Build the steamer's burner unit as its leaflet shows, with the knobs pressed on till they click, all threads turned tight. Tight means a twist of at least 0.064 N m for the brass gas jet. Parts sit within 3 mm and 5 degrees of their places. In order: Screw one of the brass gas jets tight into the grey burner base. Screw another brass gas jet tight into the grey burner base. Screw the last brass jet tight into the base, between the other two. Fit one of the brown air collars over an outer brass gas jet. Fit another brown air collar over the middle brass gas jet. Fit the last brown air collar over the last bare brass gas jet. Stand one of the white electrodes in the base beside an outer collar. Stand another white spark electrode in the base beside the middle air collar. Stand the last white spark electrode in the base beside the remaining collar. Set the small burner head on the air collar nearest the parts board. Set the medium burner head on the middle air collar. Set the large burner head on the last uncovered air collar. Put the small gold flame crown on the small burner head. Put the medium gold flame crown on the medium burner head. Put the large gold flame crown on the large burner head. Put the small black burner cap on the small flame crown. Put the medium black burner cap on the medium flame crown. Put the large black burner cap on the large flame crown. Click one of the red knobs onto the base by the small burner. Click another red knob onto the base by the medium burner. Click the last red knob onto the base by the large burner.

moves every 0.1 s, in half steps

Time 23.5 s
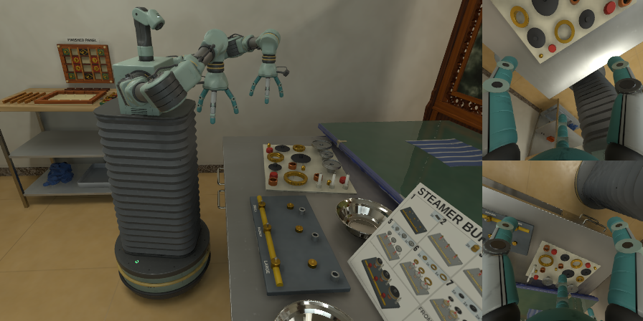C527 R480579506500600500507500600142t500418647i571541647m429541647e449545449 L532580579500600500494500400142t500582647i571459647m429459647e492533636

R497498504 L497498504t500499500i499501500m501501500
L500510509500496500500t500491500i492505500m508505500
L505530520500490500500t500488500i490506500m510506500
L511562537500480500500t500489500i490505500m510505500
L518592553500472500500t500492500i491505500m509505500
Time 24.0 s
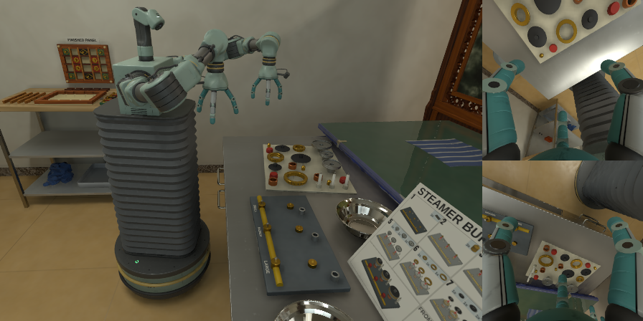C527 R480579506499600500507500600142t500418647i571541647m429541647e449545449 L533584581500600500498500400125t500571647i561465647m439465647e493535638

R499496503 L525616568500464500500t500494500i490505500m510505500
L527632576499460498500t500495500i490506500m510506500
L528642579499456498500t500495500i491506500m509506500
L528646578499456498500t500493500i490506500m510506500
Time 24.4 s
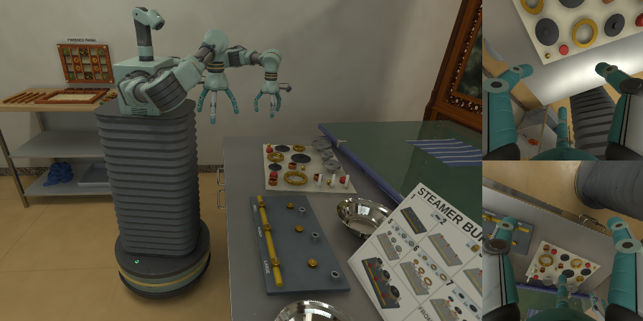C527 R480579506499600500506500600142t500418647i571541647m429541647e449545449 L538604591500600500518500402103t500563647i550471647m450471647e495548648

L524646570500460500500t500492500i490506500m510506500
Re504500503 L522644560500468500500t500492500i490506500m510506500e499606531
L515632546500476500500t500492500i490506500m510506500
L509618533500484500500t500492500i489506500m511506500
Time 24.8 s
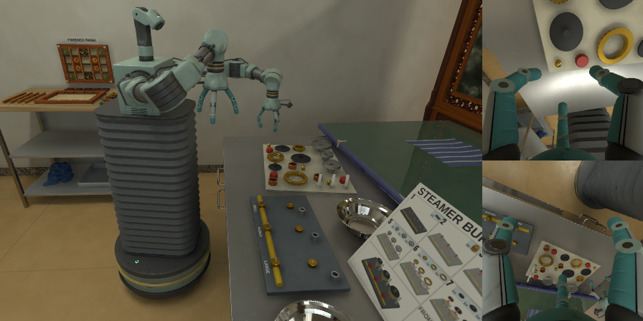C527 R480579506499600500507500600142t500418647i571541647m429541647e449545449 L542626601500600500537500407079t500554647i539478647m461478647e495564654

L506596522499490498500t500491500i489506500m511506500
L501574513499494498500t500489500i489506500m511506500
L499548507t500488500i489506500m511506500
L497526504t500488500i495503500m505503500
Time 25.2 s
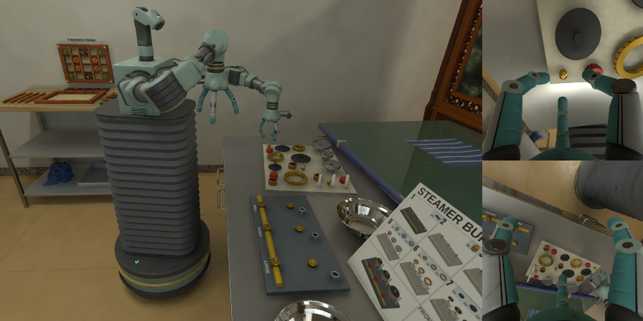C527 R480579506499600500507500600142t500418647i571541647m429541647e449545449 L543640603500600500541500409051t500541647i526485647m474485647e494573655

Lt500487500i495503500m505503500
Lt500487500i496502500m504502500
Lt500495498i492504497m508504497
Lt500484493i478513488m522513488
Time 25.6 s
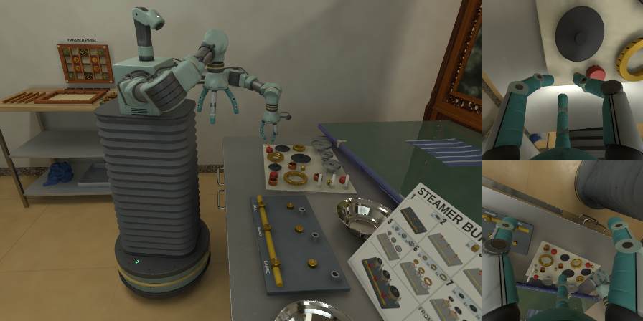C527 R480579506499600500507500600142t500418647i571541647m429541647e449545449 L543641603500600500541500409035t500527647i521488647m479488647e494574655

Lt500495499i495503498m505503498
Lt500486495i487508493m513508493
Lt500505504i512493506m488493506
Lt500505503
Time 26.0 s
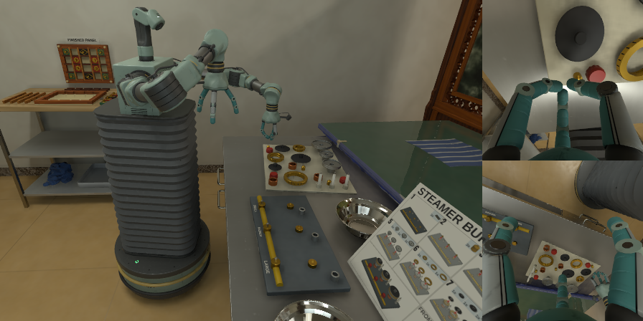C527 R480579506499600500507500600142t500418647i571541647m429541647e449545449 L543641603500600500541500409006t500516643i508496641m492496641e494574655

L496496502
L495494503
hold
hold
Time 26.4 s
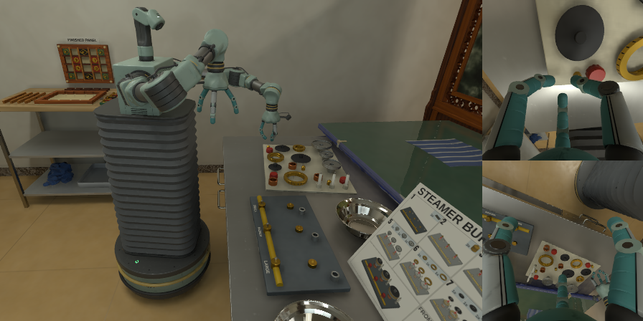C527 R480579506499600500507500600142t500418647i571541647m429541647e449545449 L542641604500600500541500409029t500523647i520489646m480489646e494574656

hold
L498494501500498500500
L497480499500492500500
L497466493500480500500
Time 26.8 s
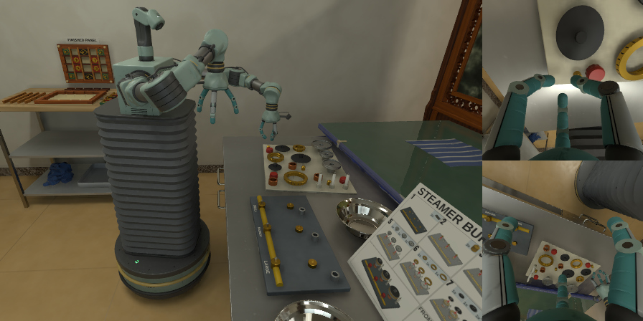C527 R480579506499600500507500600142t500418647i571541647m429541647e449545449 L542640603500600500543500410030t500523647i520489646m480489646e494573656

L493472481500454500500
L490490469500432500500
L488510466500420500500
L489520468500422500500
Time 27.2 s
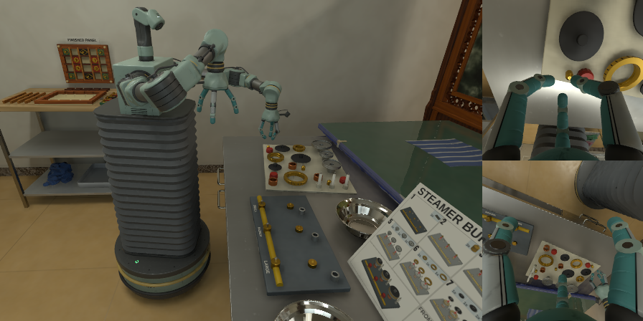C527 R480579506499600500507500600142t500418647i571541647m429541647e449545449 L541638600500600500567500425030t500523647i520489646m480489646e495573653

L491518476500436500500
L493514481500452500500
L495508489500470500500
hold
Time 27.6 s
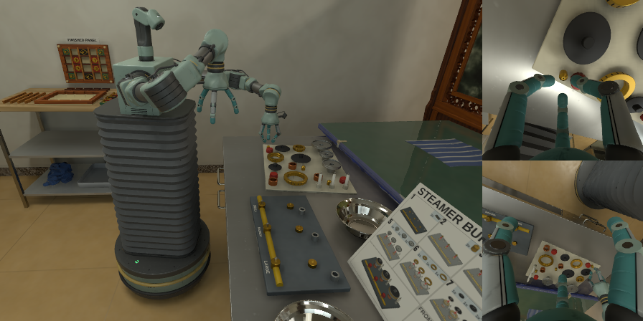C527 R480579506499600500507500600142t500418647i571541647m429541647e449545449 L540641596500600500586500450030t500523647i520489646m480489646e495577650

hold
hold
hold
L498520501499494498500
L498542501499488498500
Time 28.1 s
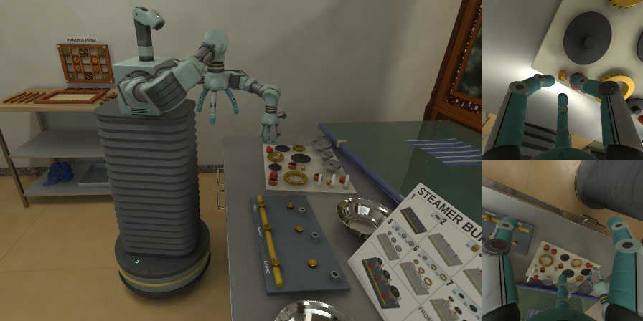C527 R480579506499600500507500600142t500418647i571541647m429541647e449545449 L540642596500600500587500451030t500523647i520489646m480489646e495577650

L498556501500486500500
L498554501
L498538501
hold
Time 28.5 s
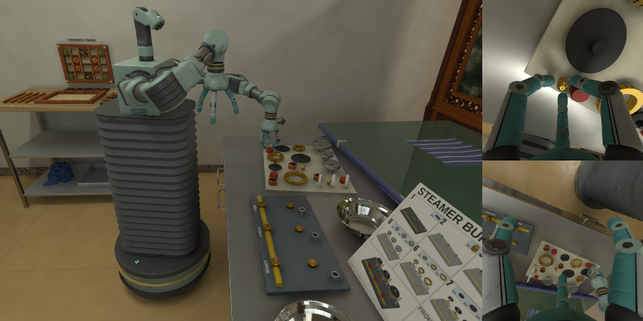C527 R480579506499600500507500600142t500418647i571541647m429541647e449545449 L541650595500600500590500456030t500523647i520489646m480489646e494583649

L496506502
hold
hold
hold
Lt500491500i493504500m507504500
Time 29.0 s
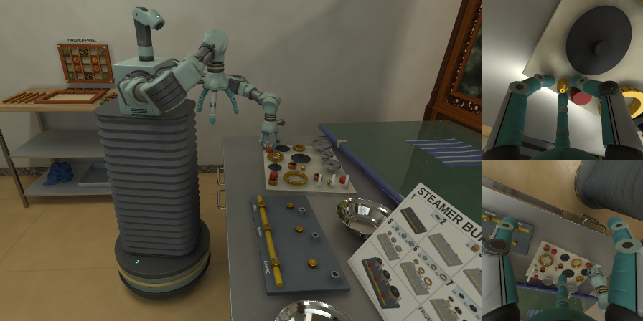C527 R480579506499600500507500600142t500418647i571541647m429541647e449545449 L540651595500600500590500457030t500523647i520489646m480489646e494583648

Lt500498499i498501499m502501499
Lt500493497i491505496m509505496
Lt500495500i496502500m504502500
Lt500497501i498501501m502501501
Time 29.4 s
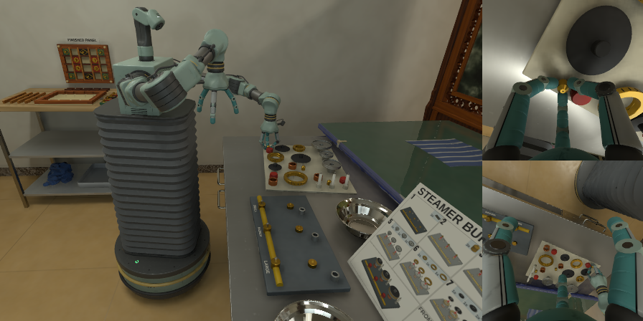C527 R480579506499600500507500600142t500418647i571541647m429541647e449545449 L540651595500600500590500457015t500516645i513492645m487492645e494583648

Lt500503501i503499502m497498502
Lt500497498i495503497m505503497
Lt500489494i486509492m514508492
Lt500484493i481511489m519511489
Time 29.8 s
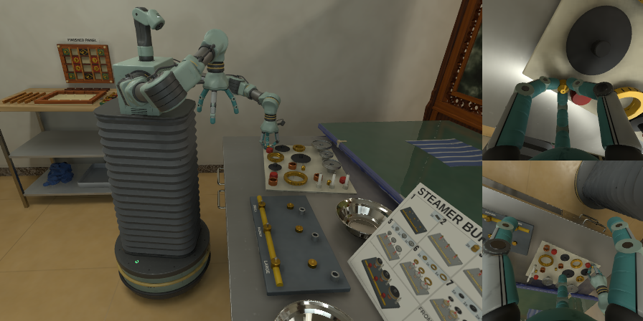C527 R480579506499600500507500600142t500418647i571541647m429541647e449545449 L540651595500600500590500457012t500515645i512493645m489493645e494583649

Lm516510490
L498484501i484509491m515509491
L496462502
L498438505497488499500e505474506
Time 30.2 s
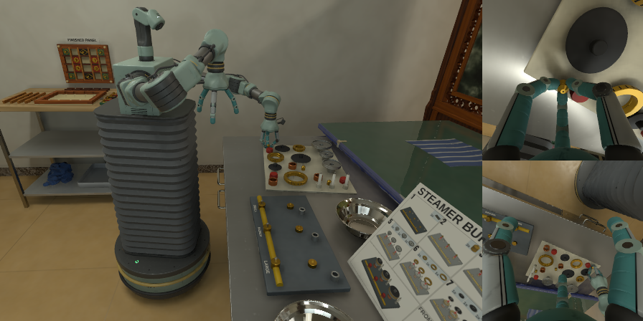C527 R480579506499600500507500600142t500418647i571541647m429541647e449545449 L540649595500600500590500457011t500514646i511493645m489493645e494582649

L497422512497466499500i485510490m515510491e504470514
L498420523500436500500e499474521
L497428530500408500500
L497440537501390502500
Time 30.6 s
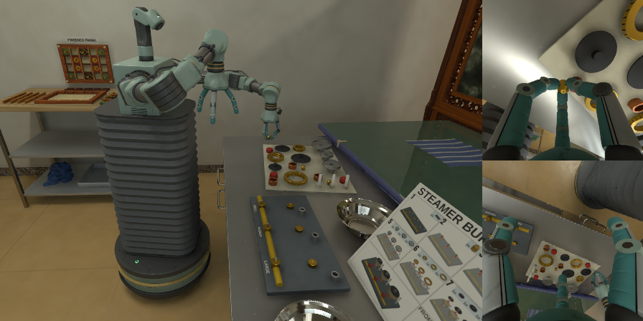C527 R480579506499600500507500600142t500418647i571541647m429541647e449545449 L540637598501600500599499489011t500514646i511493645m489493645e494578652

L497448537498382501500
L497454537498386501500
L496458535500396500500
L496464529500410500500
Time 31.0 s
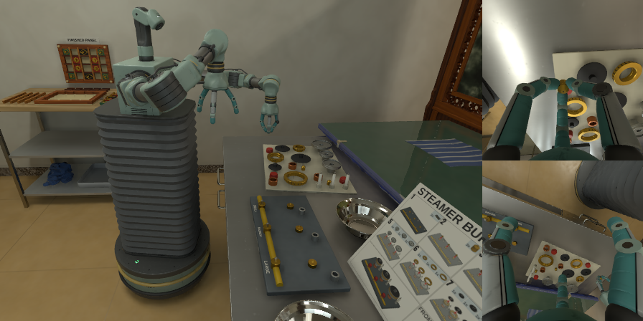C527 R480579506499600500507500600142t500418647i571541647m429541647e449545449 L540631603500600499591500542011t500514646i511493645m489493645e493577657

L498468523500424500500
L498476519500438500500
L499480516501454502500
L497486512501468502500
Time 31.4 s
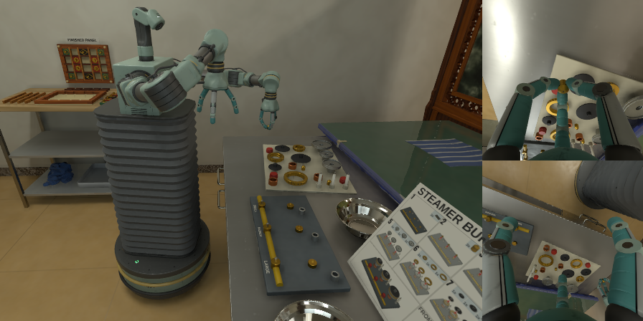C527 R480579506499600500507500600142t500418647i571541647m429541647e449545449 L540627607500600500568500574011t500514646i511493645m489493645e493576659

hold
L497494504
hold
hold
Lt500486493i486511491
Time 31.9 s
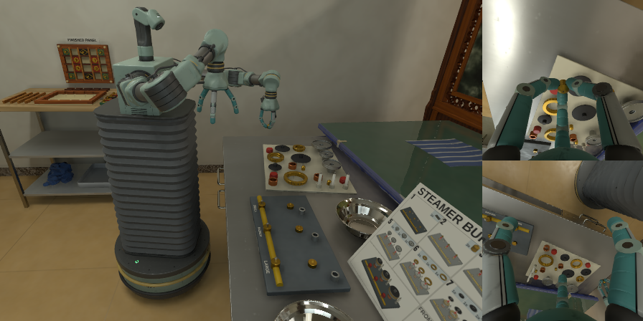C527 R480579506499600500507500600142t500418647i571541647m429541647e449545449 L540626607500600500564500577011t500514646i511493645m489493645e493576659

hold
B501497497
B505489489
B511477477
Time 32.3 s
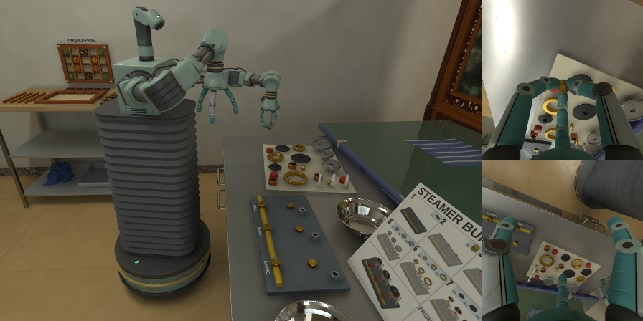C527 R479578505500600500508500600142t500418647i571541647m429541647e448545446 L541626605500600500565500576011t500515646i512494645m489493645e495576656

B517465465
B522454455
L500498487502500499500i485510490m514511491 B525446447
B526442443
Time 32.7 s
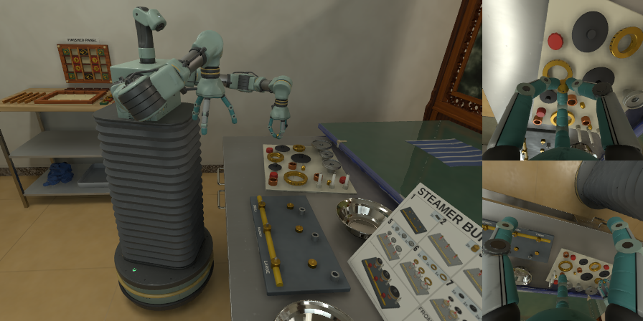C527 R477579475499600500520500598142t500418647i571541647m429541647e437546422 L550627567500600500573500568011t500515646i512494645m489493645e510576624

B526441441
L493494508 B525443443
B523448448
B520455455
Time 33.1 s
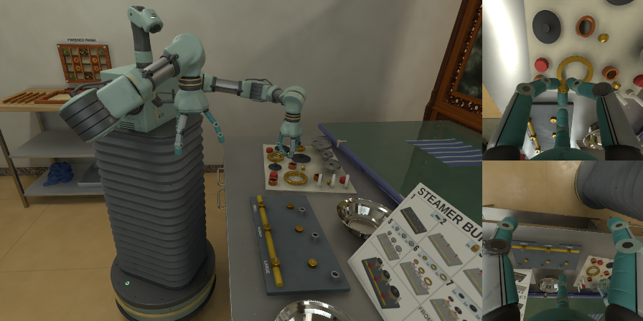C527 R467579438500600501536500593142t500418647i571541647m429541647e420545393 L554626516500600500583500555011t500515646i511493645m489493645e524576581

B516465465
B511477477
B506489489
B506494492
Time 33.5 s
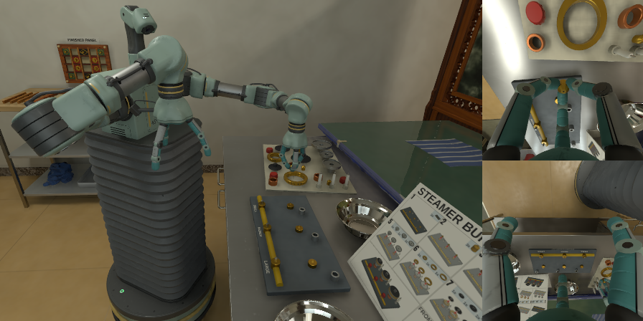C527 R460579421500600501543499590142t500418647i571541647m429541647e411545380 L553626493500600501587499549011t500515646i511493645m489493645e528576561

B512489484
B522479472
B531469461
B538461451
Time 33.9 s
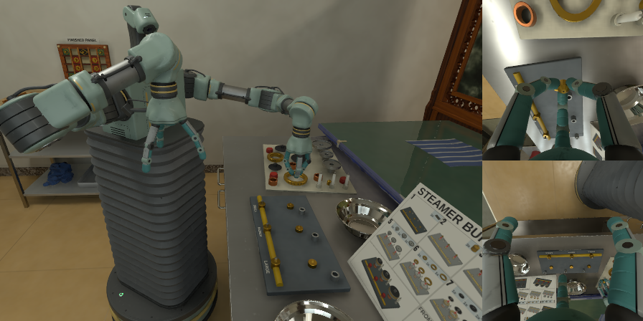C527 R457578410500600499549501587142t500418647i571541647m429541647e404545370 L555626475500600499591500542011t500515646i511493645m489493645e534576540

B543456444
B545454442
B545454442
B542457445
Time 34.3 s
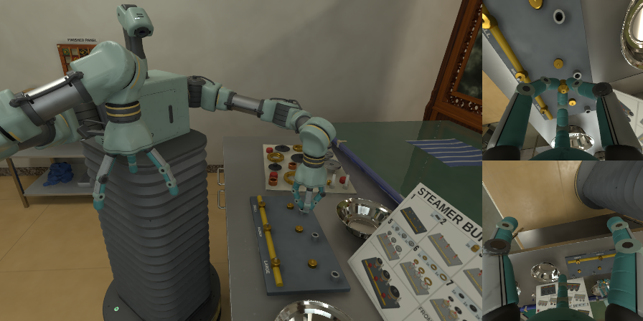C527 R446579375499600501563500578142t500418647i571541647m429541647e387545347 L553627423500600500596500527011t500515646i511493645m489493645e544576494

Lt500485492i486511491 B537462451
B531469460
B523477470
B514487482
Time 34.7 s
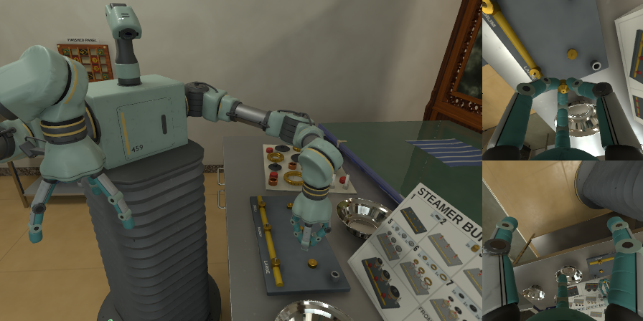C527 R433579353500600501572499570142t500418647i571541647m429541647e372545332 L545627388500600500599500515011t500515646i512494645m489493645e546576460

hold
hold
L502496508498500501500
hold
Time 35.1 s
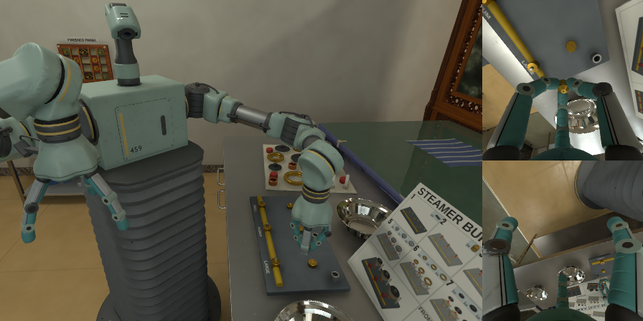C527 R433578354500600500572500569142t500418647i571541647m429541647e371545331 L545626387500600499599500514011t500515646i512494645m489493645e546576457

hold
hold
hold
hold
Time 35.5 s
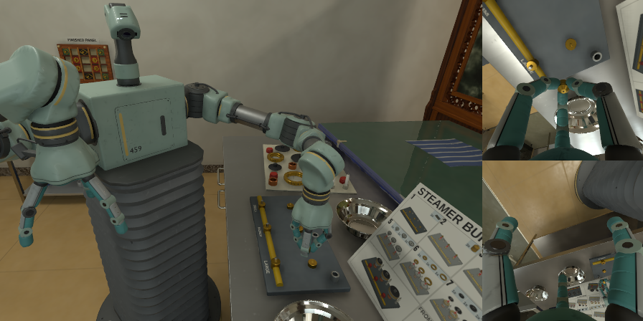C527 R432579352500600501572500569142t500418647i571541647m429541647e371545331 L545627385500600500599500514011t500515646i512494645m489493645e545576456

hold
hold
L499498503
hold
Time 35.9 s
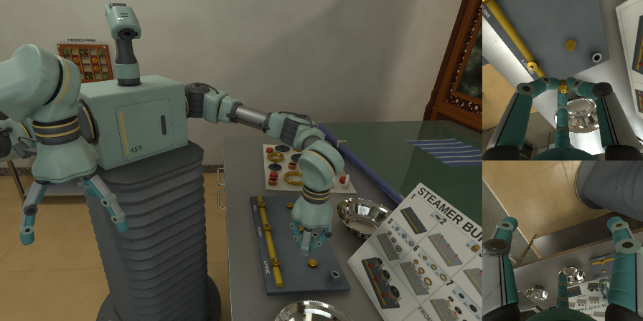C527 R432579352500600500572500569142t500418647i571541647m429541647e371545331 L545626386500600500599500514011t500515646i512494645m489493645e546576456

hold
L501480506500492500500
L504468509500478500500
L512478516500448500500e504488505
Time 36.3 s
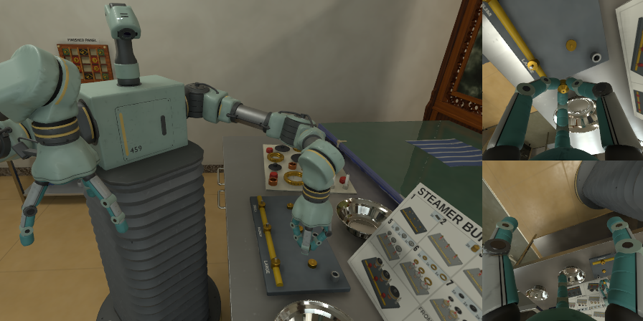C527 R432579352500600501572500569142t500418647i571541647m429541647e371545331 L545626386500600500599500515011t500515646i512494645m489493645e546575456

L520504524500418500500e505510515
L528534531500392500500e507522525
L532552536500376500500e506536528
L532556536500376500500e506534526
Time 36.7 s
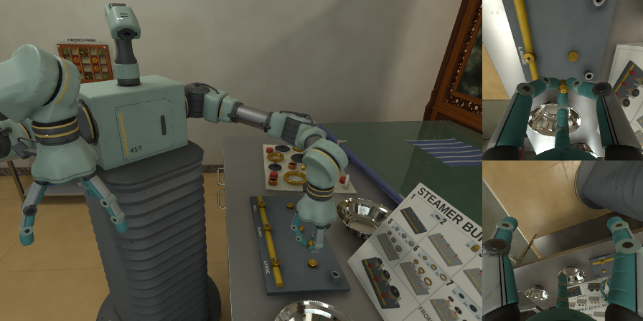C527 R432579352500600501572500569142t500418647i571541647m429541647e371545331 L549628389500600500578500562011t500515646i512494645m489493645e547577460

L530552535500382500500e504536527
L523544529500400500500i486511491m513511491e503524521
L518538525500416500500e501522517
L513528518500436500500
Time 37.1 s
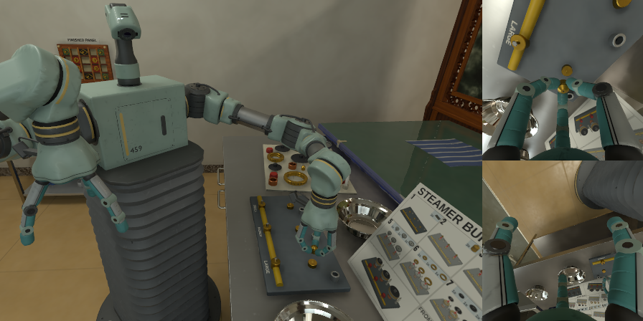C527 R432579352500600500572500569142t500418647i571541647m429541647e371545331 L553635394500600500532500595011t500515646i512494645m489494645e548581464

L511520515500452500500
L507510510500470500500
hold
hold
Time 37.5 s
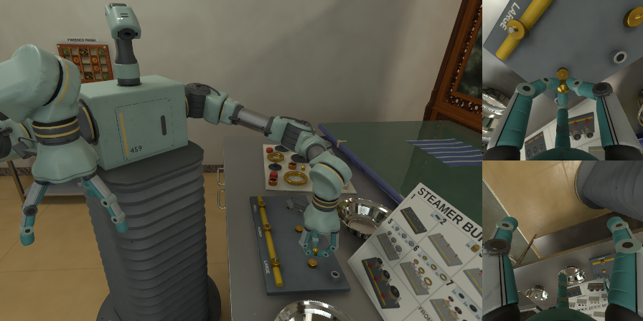C527 R432579352500600500572500569142t500418647i571541647m429541647e371545331 L555638395500600500512500599011t500515646i512494645m489494645e548583466

L499498503
hold
hold
L498506501499488498500
L498514501497474499500
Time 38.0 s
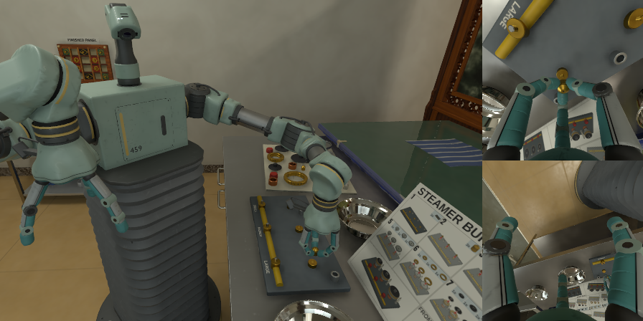C527 R432579352500600500572500569142t500418647i571541647m429541647e371545331 L555639396500600500509500600011t500515646i512494645m489494645e548584466

L496520502498464501500
L496524502498460501500
L496526502500468500500
L498528501500478500500
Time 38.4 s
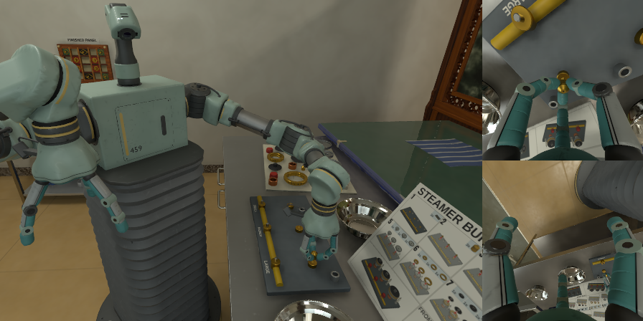C527 R432579352500600500572500569142t500418647i571541647m429541647e371545331 L554643395500600500490500599011t500515646i512494645m489494645e547587466

L498520501
hold
hold
hold
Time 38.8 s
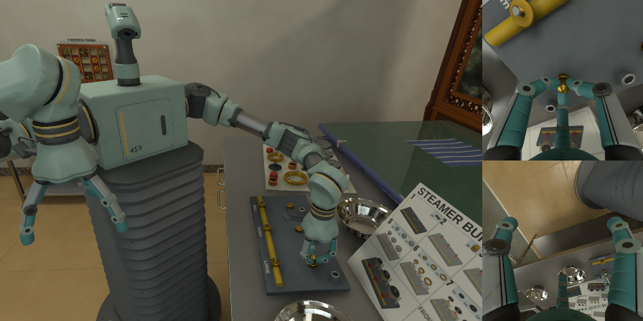C527 R432579352500600500572500569142t500418647i571541647m429541647e371545331 L554645395500600500485500599011t500515646i512494645m489494645e546589466

hold
L498500501500548500500
L498500501499598498500
L498500501499638498500
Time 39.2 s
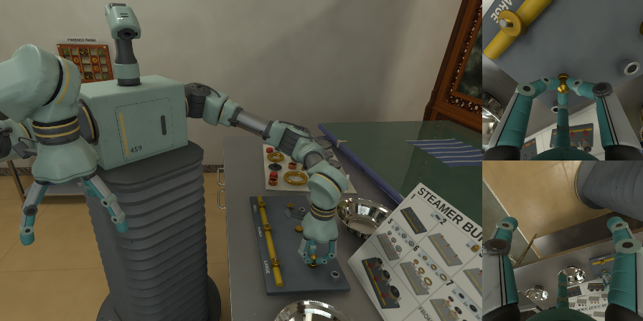C527 R432579352500600500572500569142t500418647i571541647m429541647e371545331 L554645395500600500512500599011t500515646i511494645m489494645e547588466

L497500504499656498500t500484491i488511492m513510492
L497500504500662500500
L497500504500664500500
L499500503500664500500
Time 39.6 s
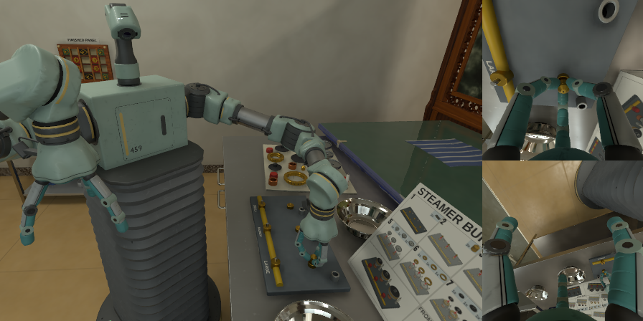C527 R432579352500600500572500569142t500418647i571541647m429541647e371545331 L554645395500600500583500556011t500515646i512494645m489494645e548583466

L499500503500664500500
L499500503500664500500
L499500503500664500500
L499498503499664498500
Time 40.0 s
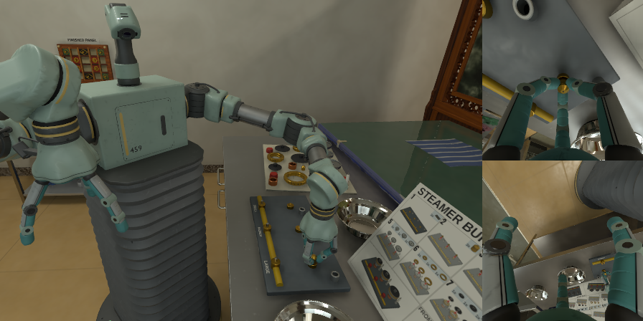C527 R432579352500600500572500569142t500418647i571541647m429541647e371545331 L554645396500600500599500483011t500515646i512494645m489494645e549578466

L500498504499664498500
L499498503499664498500
L501498502500662500500
L501498502500662500500
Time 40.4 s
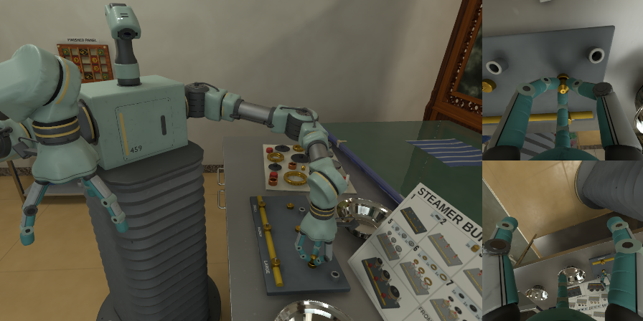C527 R432579352500600500572500569142t500418647i571541647m429541647e371545331 L554645396500600500550500413011t500514645i512494645m489494645e550573466

L501498502500662500500
L501498502499664498500
L501498502499664498500
L500498500499664498500
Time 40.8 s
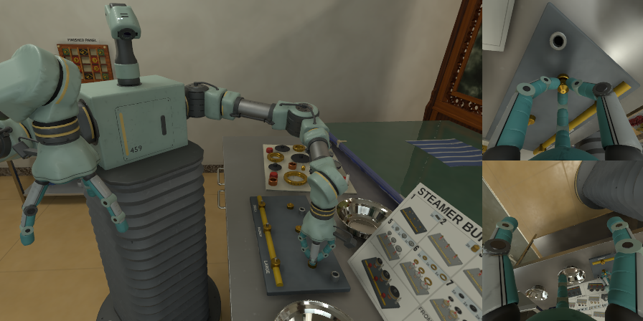C527 R432579352500600500572500569142t500418647i571541647m429541647e371545331 L554645396500600500456500410011t500514645i512494645m489494645e550569465

L500498500500662500500
L500498500500662500500
L500498500500662500500
L500498500499662498500
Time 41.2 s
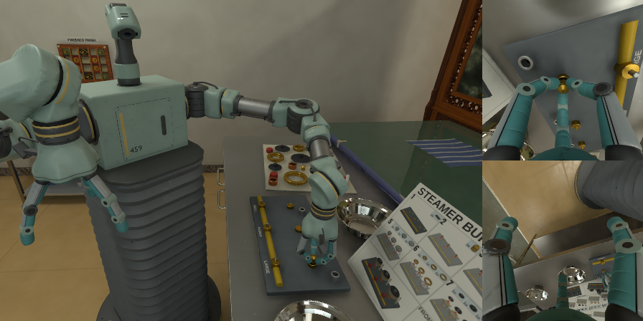C527 R432579352500600500572500569142t500418647i571541647m429541647e371545331 L555645396500600500403500476011t500514645i512494645m489494645e550566464

L499498498499654498500
L500498500499614498500
L498498501500568500500
hold
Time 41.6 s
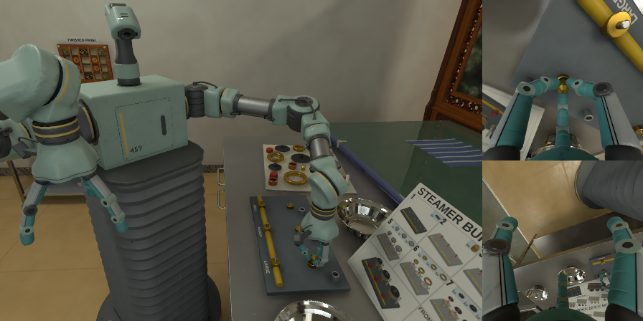C527 R432579352500600500572500569142t500418647i571541647m429541647e371545331 L555645396500600499406500534011t500515645i511494645m488494645e549563463

hold
hold
Lm514510491
Lt500488494i490509494m511507494
Lt500496498i497503498m504503498
